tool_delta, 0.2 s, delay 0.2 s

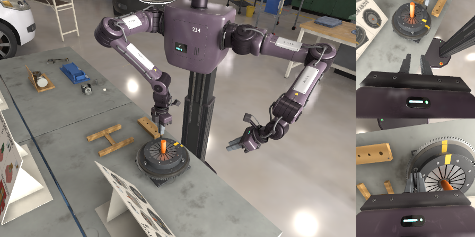R -42 815 959, -1 100 0, 62 0 -79, 6. L 253 699 747, -60 74 31, 46 0 89, 24. Base. Camera 951, 3 61 79, 100 -5 0

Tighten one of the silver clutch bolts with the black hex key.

R500500502500500524495 L500500500 B500500500
